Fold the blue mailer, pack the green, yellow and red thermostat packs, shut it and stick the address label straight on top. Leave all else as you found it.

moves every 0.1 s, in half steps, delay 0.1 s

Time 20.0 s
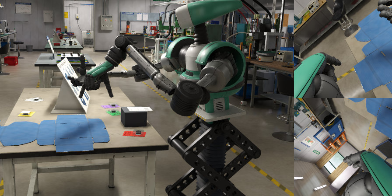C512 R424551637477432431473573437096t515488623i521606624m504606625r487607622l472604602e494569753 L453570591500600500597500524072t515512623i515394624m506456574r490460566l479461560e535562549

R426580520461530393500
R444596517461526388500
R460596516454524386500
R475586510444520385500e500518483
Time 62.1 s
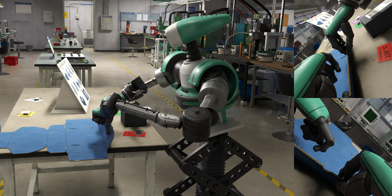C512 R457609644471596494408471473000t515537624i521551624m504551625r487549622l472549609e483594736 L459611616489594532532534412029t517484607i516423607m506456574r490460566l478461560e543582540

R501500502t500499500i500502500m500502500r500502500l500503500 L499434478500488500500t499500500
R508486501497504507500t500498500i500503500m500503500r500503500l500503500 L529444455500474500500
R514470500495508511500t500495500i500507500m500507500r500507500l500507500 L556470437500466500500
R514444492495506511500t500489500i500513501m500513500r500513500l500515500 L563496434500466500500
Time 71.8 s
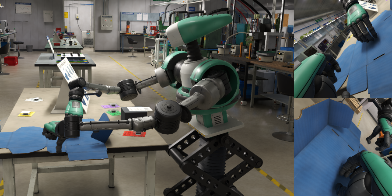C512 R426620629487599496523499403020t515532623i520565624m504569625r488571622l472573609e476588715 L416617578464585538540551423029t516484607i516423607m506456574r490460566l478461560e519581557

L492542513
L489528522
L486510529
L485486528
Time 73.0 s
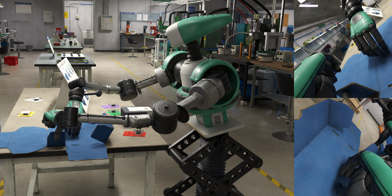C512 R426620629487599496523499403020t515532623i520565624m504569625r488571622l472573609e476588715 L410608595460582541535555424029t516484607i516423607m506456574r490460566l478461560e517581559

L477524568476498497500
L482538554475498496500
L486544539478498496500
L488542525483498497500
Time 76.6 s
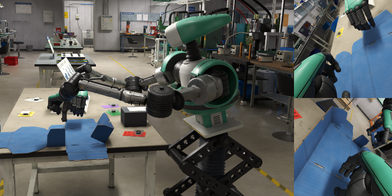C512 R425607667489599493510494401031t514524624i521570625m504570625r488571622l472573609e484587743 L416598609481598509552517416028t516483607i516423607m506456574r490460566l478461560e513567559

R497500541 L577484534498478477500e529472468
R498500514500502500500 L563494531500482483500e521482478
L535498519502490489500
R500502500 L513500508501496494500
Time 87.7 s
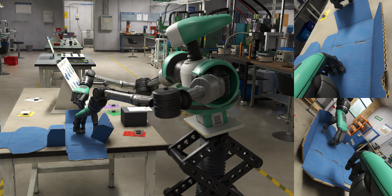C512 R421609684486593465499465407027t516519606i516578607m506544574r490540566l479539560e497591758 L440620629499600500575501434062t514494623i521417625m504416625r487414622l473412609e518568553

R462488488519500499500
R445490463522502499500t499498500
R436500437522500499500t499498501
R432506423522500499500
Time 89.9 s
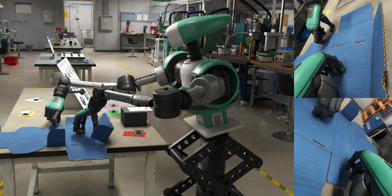C512 R395623663486599493499492400030t516517607i516578607m506544574r490540566l479539560e475583722 L440620629499600500575501434062t514494623i521417625m504416625r487414622l473412609e518568553

hold
Re496490505
hold
Re494482512
Re493478515
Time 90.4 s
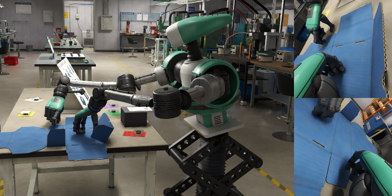C512 R395623663486599493499493400030t516516607i516578607m506544574r490540566l479539560e474582722 L440620629499600500575501434062t514494623i521417625m504416625r487414622l473412609e518568553

hold
hold
hold
R494508499
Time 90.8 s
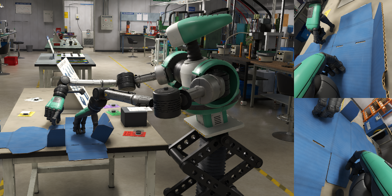C512 R395623663486599493499492400030t516516607i516578607m506544574r490540566l479539560e474579724 L440620629499600500575501434062t514494623i521417625m504416625r487414622l473412609e518568553

R494512499
R494514499
R496516498
R496516498
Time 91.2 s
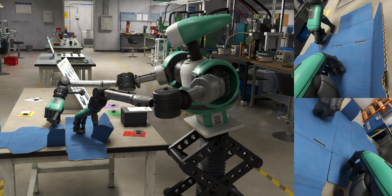C512 R395624663486599493499492400030t516516607i516578607m506544574r490540566l479539560e474579724 L440620629499600500575501434062t514494623i521417625m504416625r487414622l473412609e518568553

R494504499
hold
hold
hold
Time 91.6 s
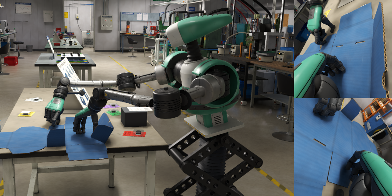C512 R395625663486599493499493400029t516517607i516578607m506544574r490540566l479539560e474580724 L440620629499600500575501434062t514494623i521417625m504416625r487414622l473412609e518568553

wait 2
R497506500
R501506494502500499500
R503506490
R502506489
R499506488
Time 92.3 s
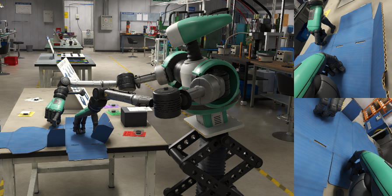C512 R396625662486599493499493400029t516517607i516578607m506544574r490540566l479539560e474580724 L440620629499600500575501434062t514494623i521417625m504416625r487414622l473412609e518568553

R498506490
R497506492
hold
Rt500501499
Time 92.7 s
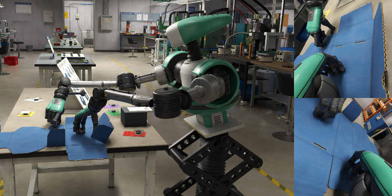C512 R397625660486599493499493400030t516516607i516578607m506544574r490540566l479539560e474580724 L440620629499600500575501434062t514494623i521417625m504416625r487414622l473412609e518568553

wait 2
R497506495
R495504493i500499500
R495500493494500499500
R495492493489500498500
R497486492484500499500
R497482492480500499500
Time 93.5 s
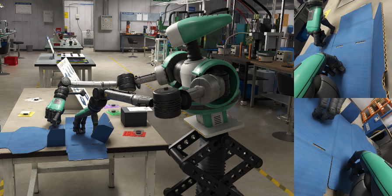C512 R397624660486599490499490401030t516516607i516577607m506544574r490540566l479539560e474581724 L440620629499600500575501434062t514494623i521417625m504416625r487414622l473412609e518568553

R498478490480500499500t501502499i500501500
R498474487480500499500
R500472483480500499500t501503498
R501474480480500499500
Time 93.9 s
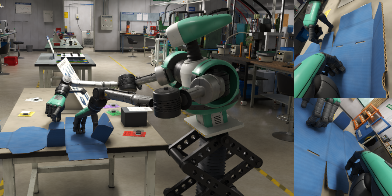C512 R397618659486596477499476403031t516515607i516577607m506544574r490540566l479539560e475582727 L440620629499600500575501434062t514494624i521418625m504416625r487414622l473412609e518568553

R501478477483498500500t501504498
R501484477484498499500
R497496492486500498500
R492512513487500499500
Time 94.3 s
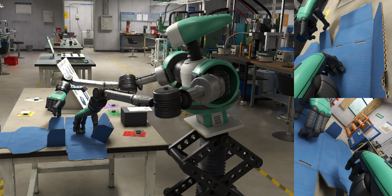C512 R398612657486593465499465406028t516518606i516578607m506544574r490540566l479539560e476583728 L440620629499600500575501434062t514494623i520418625m503416625r487414622l473412609e518568553

R488534528487500499500t501500500
R488550528486500500500t500498500
R491548516484502499500t500497501
R495536503487502499500t499498501
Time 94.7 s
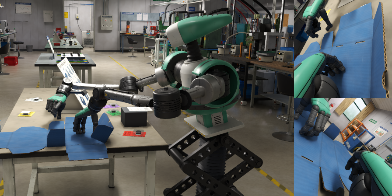C512 R397616661486589457500456410027t517519606i516578607m506544574r490540566l479539560e478587729 L440620629499600500575501434062t514494623i521417625m504415625r487414622l473412609e518568553

R499520488493500500500
R499508478
R499500474497498500500
R494488475496498501500t501499500
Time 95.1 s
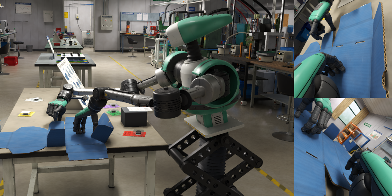C512 R397620659485586451499451413029t515517607i516578607m506544574r490540566l479539560e479590728 L440620629499600500575501434062t514494623i521417625m504416625r487414622l473412609e518568553

R495472469492498503500e496492498
R500458461492498503500
R503456452493498505500
R505462441495500506500
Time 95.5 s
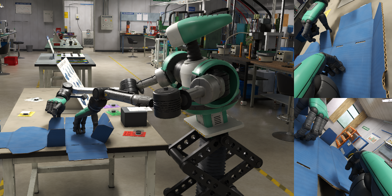C512 R397614653485584447501447415030t516516607i516578607m506544574r490540566l479539560e478589727 L440620629499600500575501434062t514494623i521417625m504416625r487414622l473412609e518568553

R508482431499500506500t499501500
R509502425508498504500
R508520431519500506500
R506532442526502509500
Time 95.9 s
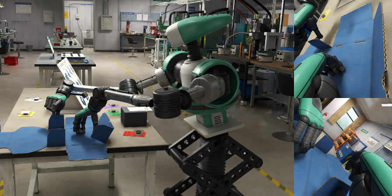C512 R400608640482583447505447415030t516516607i516578607m506544574r490540566l479539560e477589722 L440620629499600500575501434062t514494623i521417625m504416625r487414622l473412609e518568553

R505540458523504508500t500501499
R503542469518502505500
R501538477511502502500
R499530484507502503500
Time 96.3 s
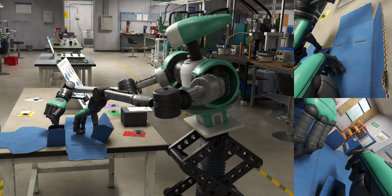C512 R402615631476589461506462408029t515517606i516578607m506544574r490540566l479539560e476588718 L440620629499600500575501434062t514494623i521417625m504416625r487414622l473412609e518568553

R497520492t500499500
hold
R496506498
Rt501499500
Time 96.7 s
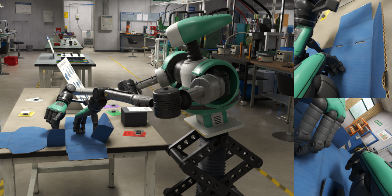C512 R402619629475590464505464407029t516517606i516578607m506544574r490540566l479539560e476588717 L440620629499600500575501434062t514494623i521417625m504416625r487414622l473412609e518568553

R494504499t501502500i500497500
R492496503500496500500t501505500i500495500
R491484509501492502500
R489478515502492503500i501495500
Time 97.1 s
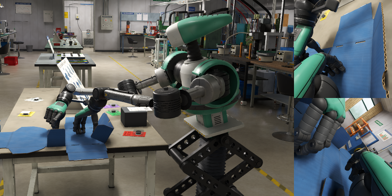C512 R402618629475590464506464407026t516519606i516575607m506544574r490540566l479539560e476588717 L440620629499600500575501434062t514494623i521417625m504416625r487414622l473412609e518568553

R486478522503494505500t500502500i500495500
R486480529507496503500i500495500e491478516
R486482536510498500500t500501500i500495500e492474520
R483490541513498501500t501503500i501495500
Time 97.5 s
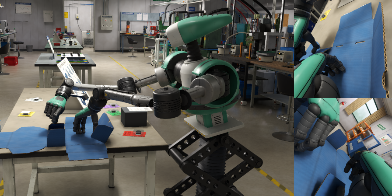C512 R400612633474590465512467406019t516523606i517569607m506544574r490540566l479539560e475585718 L440620629499600500575501434062t514494623i521417625m504416625r487414622l473412609e518568553

R482498544516498501500t501504500i501495500
R484504540517496503500t501504500i501495500
R484506536513492505500t500504500i500495500
R483510529511490505500t500503500i500495500
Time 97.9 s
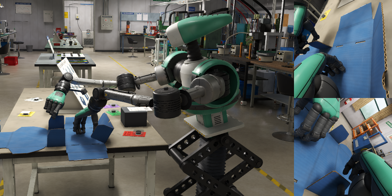C512 R398611642472593474514477404012t517526606i518563608m506544574r490540566l479539560e474580721 L440620629499600500575501434062t514494623i521417625m504416625r487414622l473412609e518568553

R484514523510492503500t500503500i500495500
R487514516508492501500t500504500i500495500
R489514515507492503500t500504500i500495500
Rt500504500i500495500
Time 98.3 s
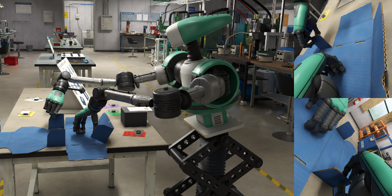C512 R396612648471593479521485403005t517531607i518557608m506544574r490540566l479539560e473578720 L440620629499600500575501434062t514494623i521417625m504416625r487414622l473412609e518568553

R494508502t500504500i500495500
Rt500504500i500497500
Rt500500499i500499500
Rt501504497i501495497m500500499r500500499l500500499
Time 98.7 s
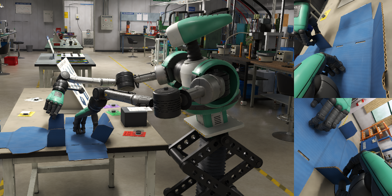C512 R395613649470593479523486404000t517535607i519552608m506544574r490540566l479539560e473578720 L440620629499600500575501434062t514494623i521417625m504416625r487414622l473412609e518568553

Rt502512492i503488491m500500497r500500497l500500497
Rt503520488i504483486l501500497
R494504499t503519488m500500497r500500497
Rt502520487i504482486m500500497r500500497l501501497
Rm500500497
Rm500500497r500500497l500500498
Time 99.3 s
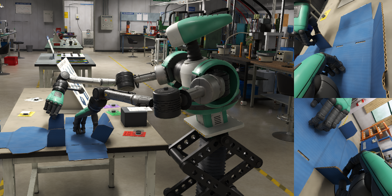C512 R395613649470593479523486404000t518536606i520550607m506545571r490540562l479539556e473578720 L440620629499600500575501434062t514494623i521417625m504416625r487414622l473412609e518568553

Rm500500497r500500497l500500498
R496504501
R504498502502498499500m500500497r500501497l500501498
R513488505502494496500
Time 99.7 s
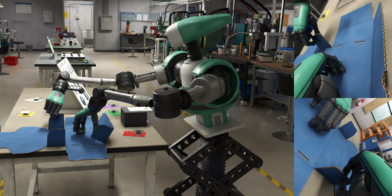C512 R395613649470593479524486404000t518537606i520550608m506545567r491540559l479540553e473578720 L440620629499600500575501434062t514494623i521417625m504416625r487414622l473412609e518568553

R525484507507492495500t503520487m500500497l500501498
R535484508509494496500m500500497r499501499
R541488506512496496500
R545494505517500496500i505481483r499501499
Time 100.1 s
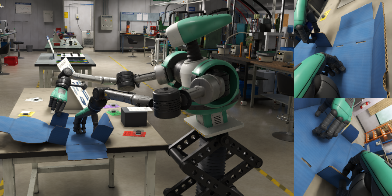C512 R401609650473594482527490404000t518537606i519551608m507545563r490541557l478541551e473578724 L440620629499600501574501433062t514494624i521418625m504416625r487414622l473412609e518568553

R544502501519508496500
R541510496522518497500e505492531
R533516491522528497500
R526520489518534497500
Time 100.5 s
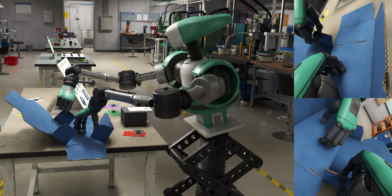C512 R410608651472596497519502402000t517537606i519551608m507545563r490542556l478541551e475577730 L440620629499600501574501433062t514495624i521418625m504416625r487414622l473412609e518568554

R522524487512536496500
R518526487509538496500
R515528490504540495500
R513530491498540497500
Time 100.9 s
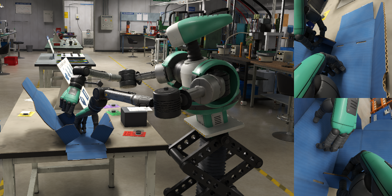C512 R415609649474596511493510401000t517537606i519551608m507545563r490542556l478541551e475576732 L440620629499600501574501433062t514494623i521418625m504416625r487414622l473412609e518568554

R513530491492538496500i504481485r500501500l500501500
R511532492487536495500
R512532496482528495500
R510530500479516495500
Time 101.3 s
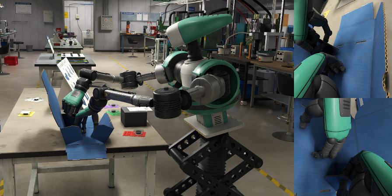C512 R419611647478597510467502406000t517537605i520551608m507545563r490543556l478542551e476578735 L440620629499600501574501433062t514494623i521417625m504416625r487414622l473412609e518568554

R506526501485508496500
hold
hold
hold
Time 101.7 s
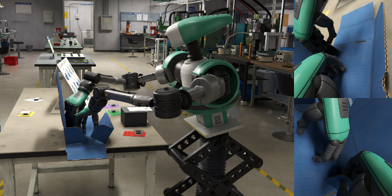C512 R421612647479598502462494408000t517537605i520551608m507545562r490543556l478542551e479581740 L440620629499600501574501433062t514494623i521417625m504416625r487414622l473412609e518568553

hold
R496522501
R496526501
R496530501
R496532501t504519488i505481483
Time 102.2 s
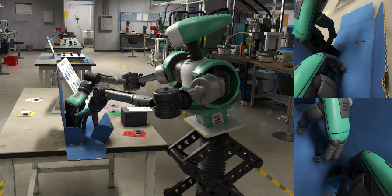C512 R421613647479598502462494408000t517537605i520551608m507545562r490543556l478542551e479581740 L440620629499600501574501433062t514494623i521417625m504415625r487414622l473412609e518568553

R494532502 L497546492
R492532503
R492534503
R491536501t503520488i504481485
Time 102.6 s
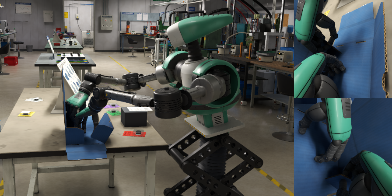C512 R421613647478598502462493408000t517537605i519551608m507545561r490543556l478542551e480582740 L440620629499600500574501433062t513494623i521417625m504415625r487414622l473412609e518568554

hold
hold
R490536502
R492536503
R494538502
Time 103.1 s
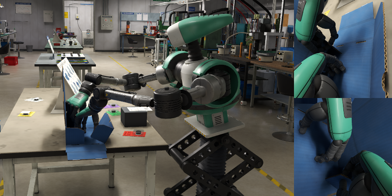C512 R421614647478597502462493408000t517537605i520551608m507545561r490543556l478542551e480582740 L440620629499600500574501433062t513494623i521417625m504415625r487414622l473412609e518568554

R495538503
hold
R494536502
hold
